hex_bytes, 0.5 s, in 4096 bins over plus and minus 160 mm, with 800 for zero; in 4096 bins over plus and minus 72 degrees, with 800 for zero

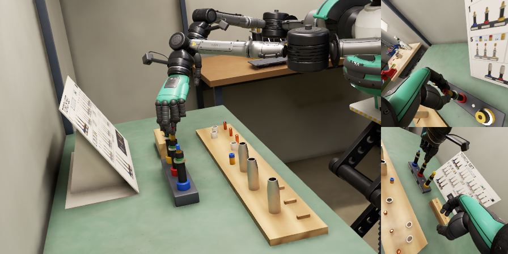R -39 337 1415, 0 100 0, -73 0 -68, 29, tips 15 25 124, 23 69 126, 6 69 125, -10 40 66, -21 39 59. L -97 377 1108, 0 100 -1, 38 1 92, 8, tips 15 -34 124, 24 -57 125, 7 -58 125, -10 -40 60, -21 -39 54. Base. Camera 519, -4 32 95, 99 12 0

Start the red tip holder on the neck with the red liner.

800800800800800800B2B8008008008008008008008008008008008008008008007F180780B7FA7F6B21FFF80280D8008008008007F78128018037ED7DC7F07ED7DC800800800
